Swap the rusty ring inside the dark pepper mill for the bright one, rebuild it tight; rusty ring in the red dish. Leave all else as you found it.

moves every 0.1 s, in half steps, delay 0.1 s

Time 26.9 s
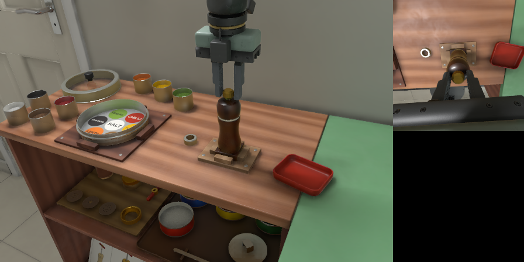C533 R512577399500600500573500432029e440488354

R500500500500534500500
hold
hold
R500500500500500500471
hold
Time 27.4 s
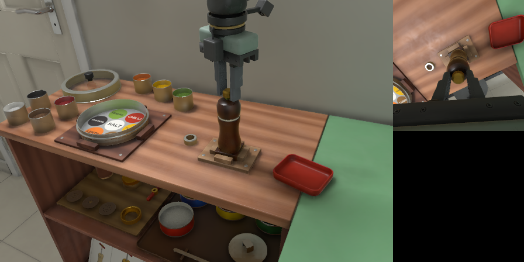C533 R512577399500600500562500421026e439488355

hold
hold
hold
R500500500500472500500
R500500500499428499500
R500500500500400500500
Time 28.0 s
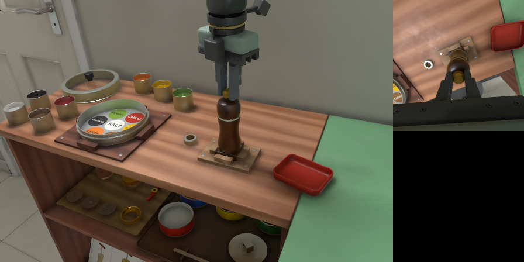C533 R512577399500600500580500440021e440488354

R500500500499394501500
R500500500500394500500
R499500499500394500500
R500500497500394500500
R500500500500394500500
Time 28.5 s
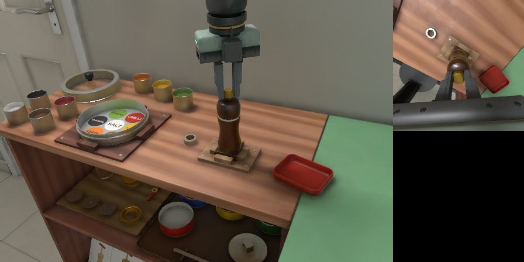C533 R512577399500600500589500546021e445486348

R500500500500394500500
R500500500499394499500
R500500500500394500500
R501500499500394500500
R501500499500394500500
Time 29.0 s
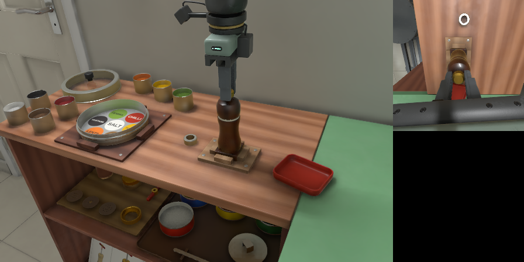C533 R512577399500600500518500598021e449485343

R500500500500392500500
R500500500500392500500
R500500500500394500500
R500500500500394500500
R500500500500394500500
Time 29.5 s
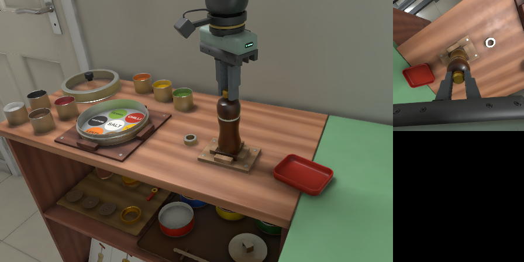C533 R512577399500600500419500559021e454485339

R500500500500394500500
R500500500500394500500e523502480
R500500500500394500500
R500500500500392500500
R500500500500392500500
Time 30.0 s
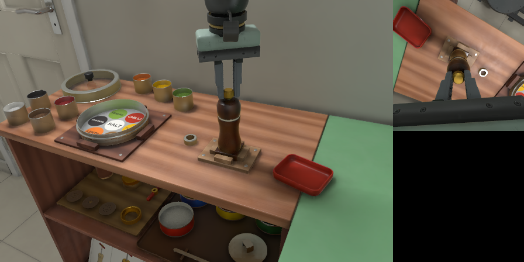C533 R512577399500600500408500461021e459485334

R500500500500394500500
R500500500500394500500
R500500500500394500500
R500500500500394500500
R500500500500394500500
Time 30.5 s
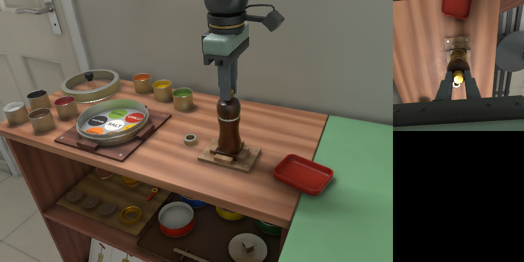C533 R512577399500600500484500401021e464486329

R500500500500392500500
R500498500500392500500
R500498500500394500500
R500498500499394501500
R500496500499422501500
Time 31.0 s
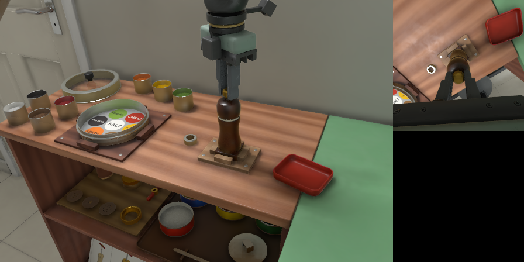C533 R512577399500600499574500433021e470489325

R500494500500466500500
hold
hold
R500498500
R497484506500508500500
R493474516500516500500
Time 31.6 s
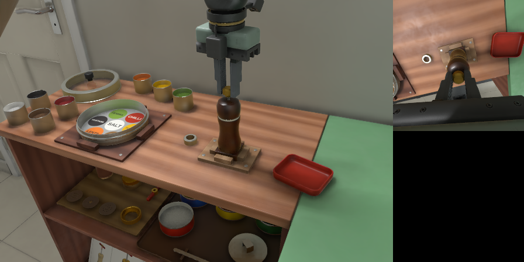C533 R512576399500600499579500438021e470489324

R483488537500526500500
R474508556500534500500
R471520568500538500500
R470526566501538499500
R470534564501538499500
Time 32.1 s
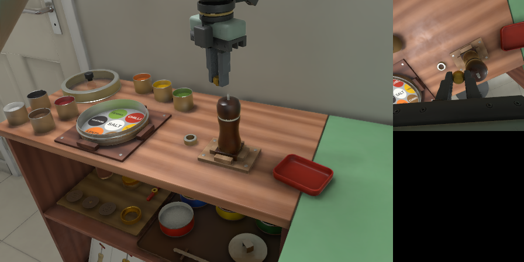C533 R507576412500600499558500418021e469493335

R473542558500536500500
R479552549500536500500
R481562541500538500500
R486568528501538499500
R493572518501538499500
